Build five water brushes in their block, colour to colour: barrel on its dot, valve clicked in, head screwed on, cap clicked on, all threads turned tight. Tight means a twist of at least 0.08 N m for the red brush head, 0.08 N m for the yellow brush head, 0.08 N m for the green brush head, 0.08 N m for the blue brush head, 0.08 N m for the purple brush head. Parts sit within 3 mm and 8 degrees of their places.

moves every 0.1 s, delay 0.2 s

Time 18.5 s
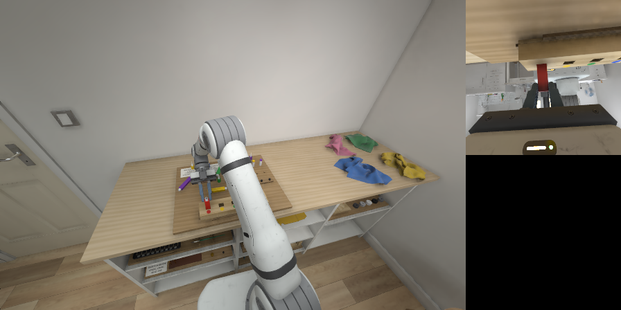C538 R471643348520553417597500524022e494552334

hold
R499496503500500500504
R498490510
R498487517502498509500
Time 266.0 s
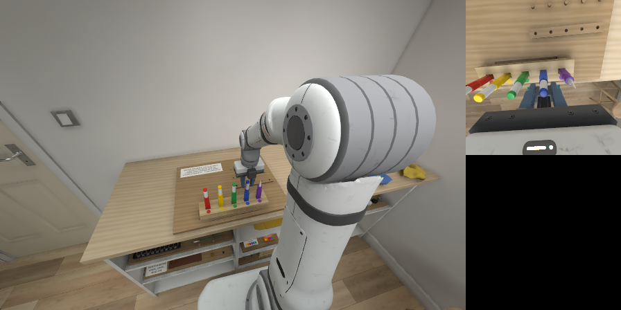C538 R515630359500600500597500524030e527519283

R506479540500502500500
R508489553500502500500
R511499557500503500500
R514506558
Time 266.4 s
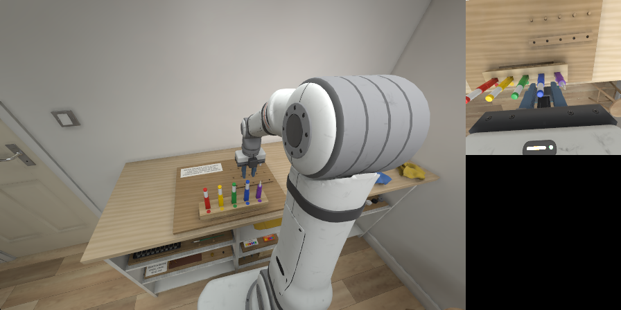C538 R516621368500600500597500523030e527519286

R517511558500502500500
R519515556501503500500
R521518554501503499500
R522520552501503499500
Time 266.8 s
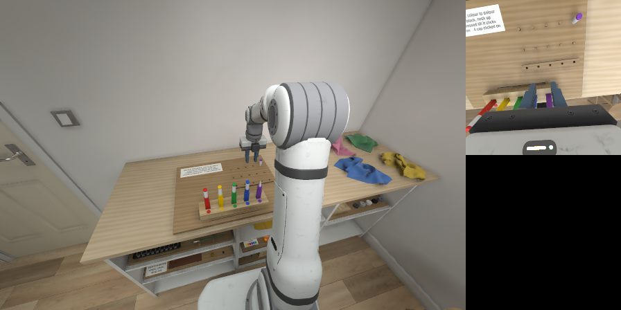C538 R522623393499600499598501519030e527526308

R524524550501503500500
R526528547501502500500
R527531542501502500500
R523533533501502500500
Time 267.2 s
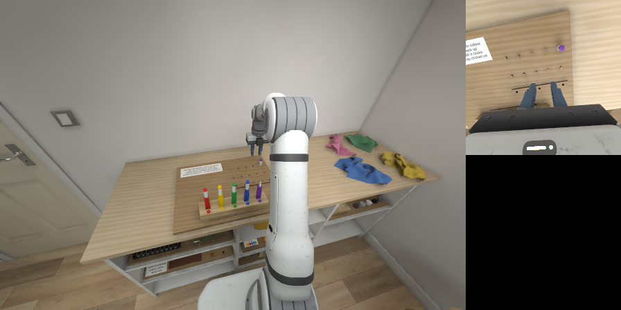C538 R530630413500600499599500515030e530539329

R518532524501502500500
R510525513
R504518506
R501509501
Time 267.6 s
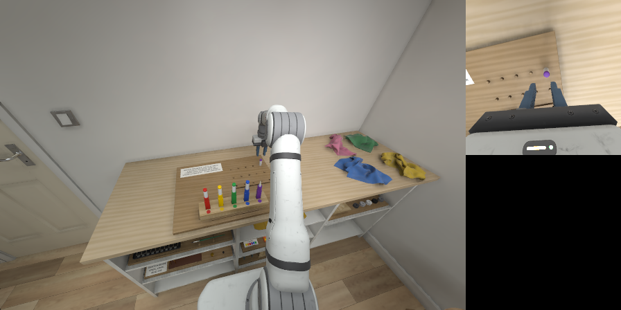C538 R541645431500600500599501512030e535554343

R500504500
hold
hold
hold
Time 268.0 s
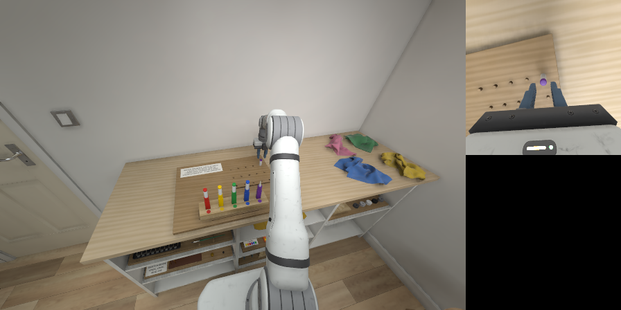C538 R542650432500600500599500511030e536556346

R500509500
R500518500
R500523500
R500521500500500500470
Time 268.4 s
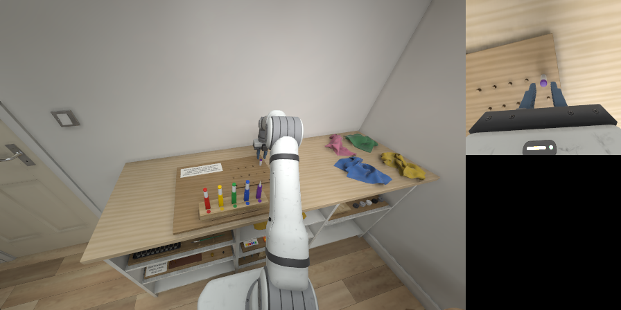C538 R542653432500600500599500511030e536557346

R500513500
R500505500
hold
hold
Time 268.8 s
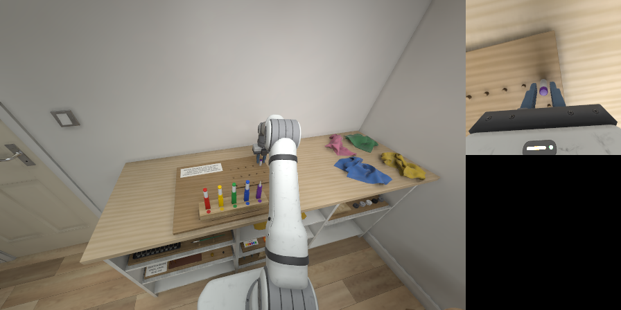C538 R542660432500600500599500511022e536560348

R500500500
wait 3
R500490499
R499477497
R496463488500499500500
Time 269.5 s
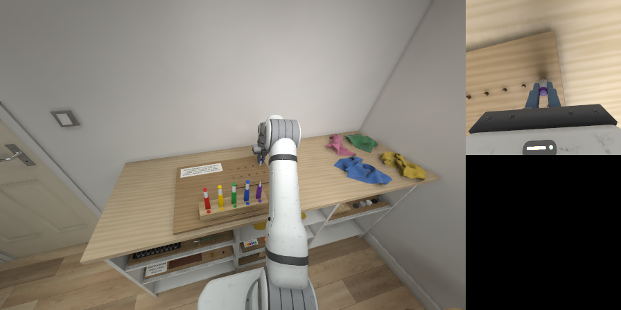C538 R542661432500600500599500511015e536560349

R493455477
R490453466500498500500
R489457459499497500500
R489461455499497500500
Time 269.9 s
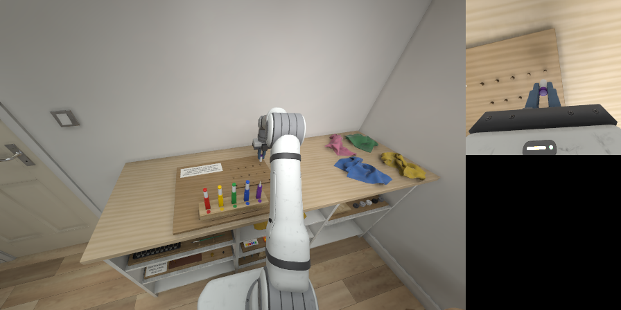C538 R541649429500600500599500512015e535551341

R490465453499497500500
R490468449499497500500
R490471447499497500500
R491475445499497500500
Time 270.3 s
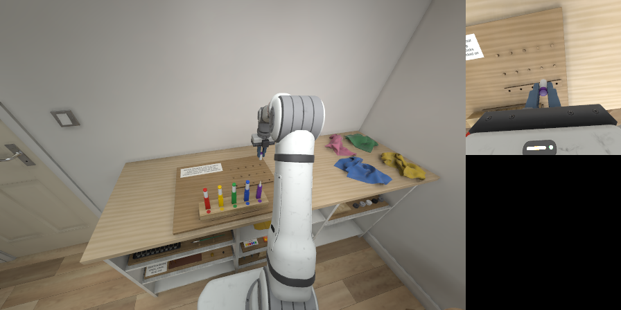C538 R536629409500600500599500517015e532534322

R491479444499498500500
R492484445500498500500
R493490448500497500500
R495497455
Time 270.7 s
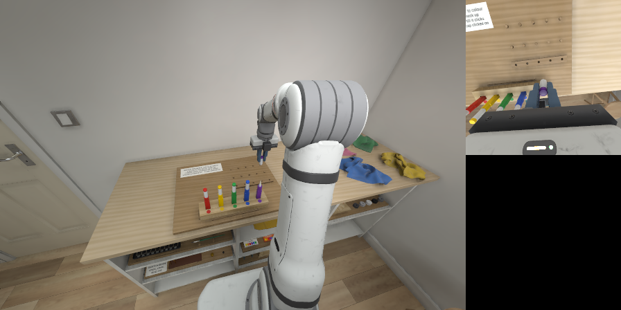C538 R532618385500600500598500521015e530523299

R496503464499498500500
R498508478
R499509489
R500507496
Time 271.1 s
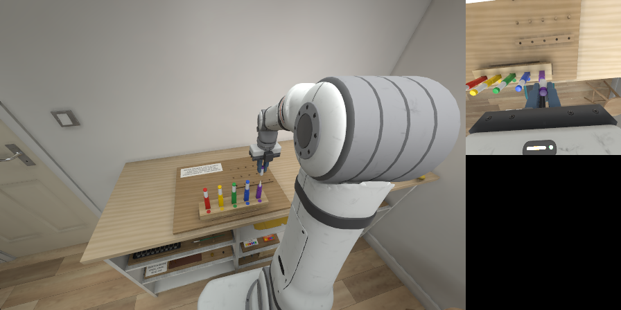C538 R530616366500600501597500524015e529518280

R500503499
hold
hold
hold
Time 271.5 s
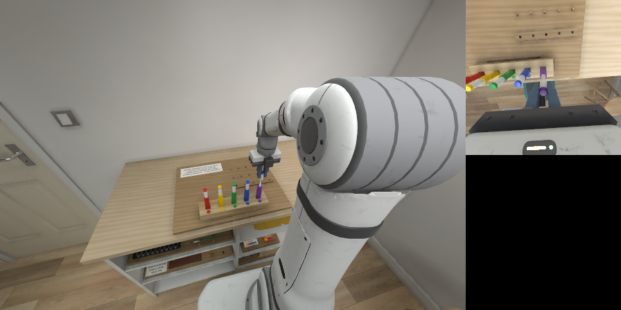C538 R529619362500600500597500524015e529518279

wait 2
R500502500
R500505500
R500509500
R500512500
R500514501
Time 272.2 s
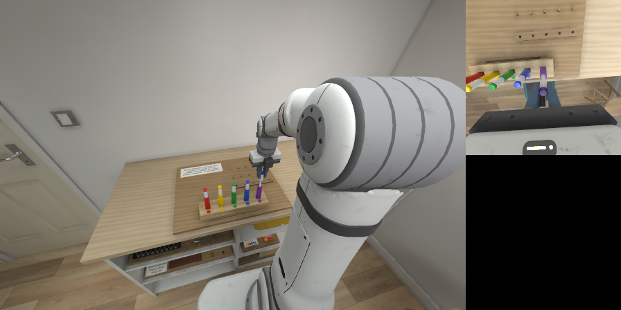C538 R529620362500600500597500524015e529518279

R500514501
R500513500
R500512499
R500511500
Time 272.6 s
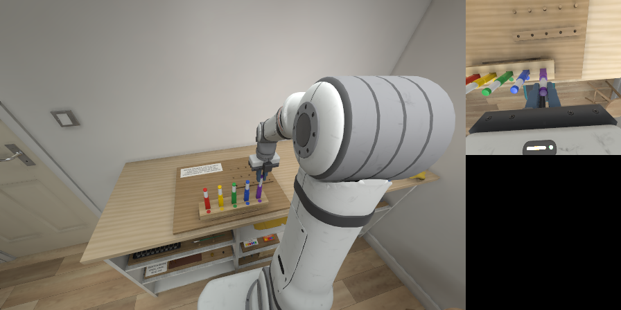C538 R529625363500600500597500524015e529519283

R500509501
R500509500
R500511499
R500512500
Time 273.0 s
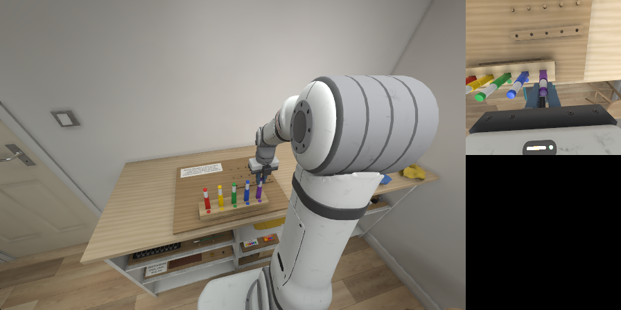C538 R529629363500600501597500524015e529519285

R500512500
hold
hold
R500506499
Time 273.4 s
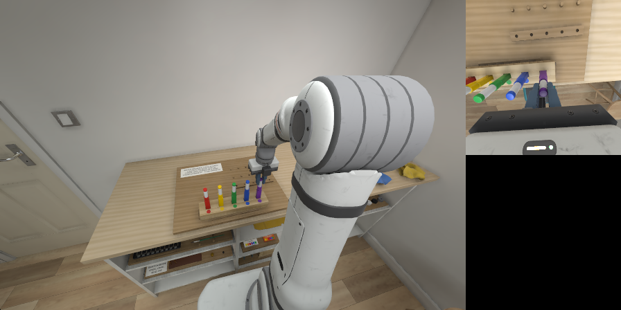C538 R529630363500600501597500524016e529519286

R500503499
R500501499
R500500499
hold
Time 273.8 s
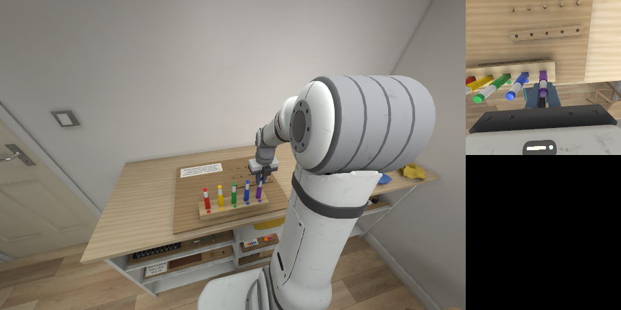C538 R529630363500600501597500524015e529519285

hold
R500499499499500500512
hold
hold
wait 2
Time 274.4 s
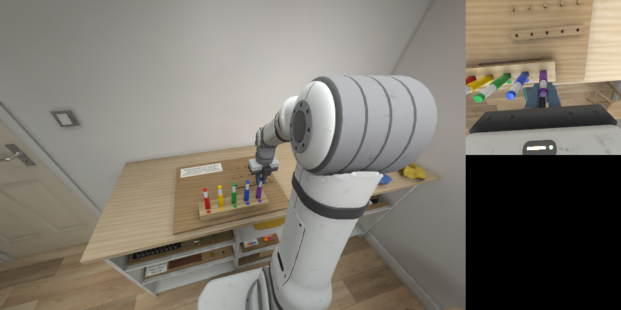C538 R529630363500600500597500524020e529519285

hold
R500495500500500500533
R500485500
R496473498
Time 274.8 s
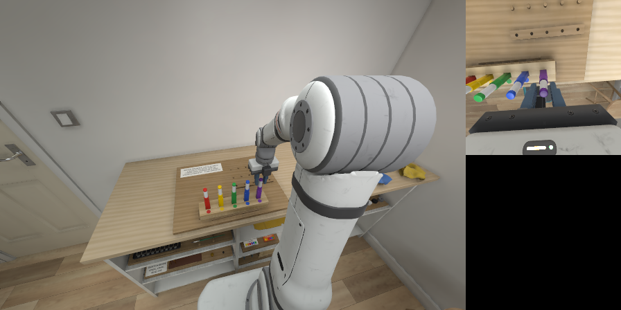C538 R529630362500600500597500524031e529519285

R487463495
R478459492
R471461489
R471467487
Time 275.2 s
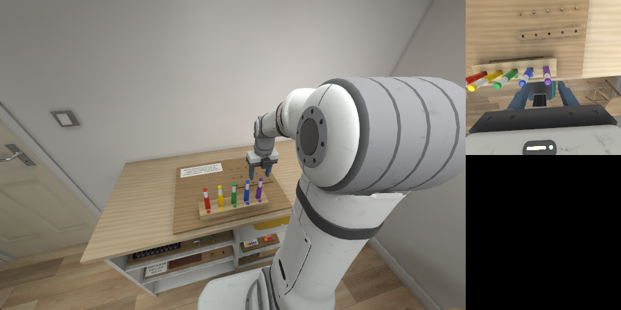C538 R526617361500600500597500524060e529518278

R475474487
R481480489
R488486492
R493492495
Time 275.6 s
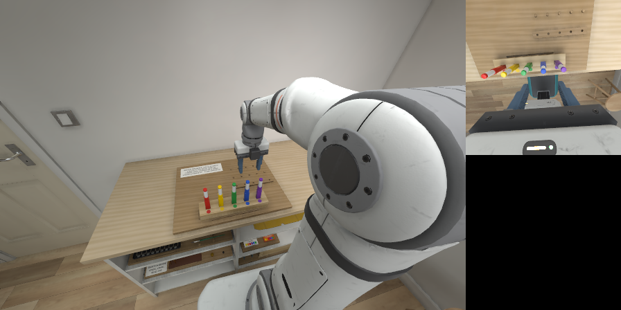C538 R514603356500600500597499524060e529518269

R497496498
R499499500
hold
hold
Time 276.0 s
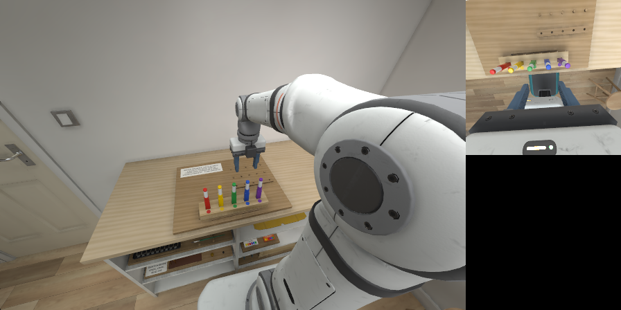C538 R511600354500600500597500524060e530518266

hold
hold
hold
hold
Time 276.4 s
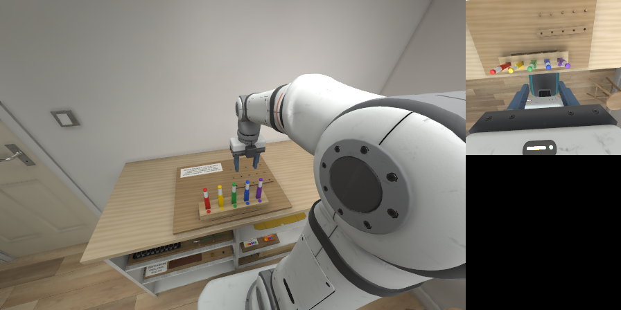C538 R511600354500600500597500524060e530518266

hold
hold
hold
hold
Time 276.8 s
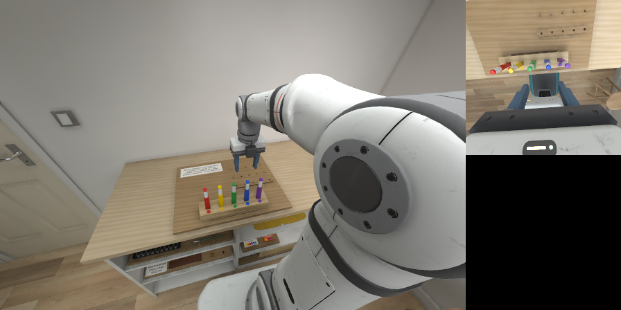C538 R511600354500600500597500524060e530518266

done
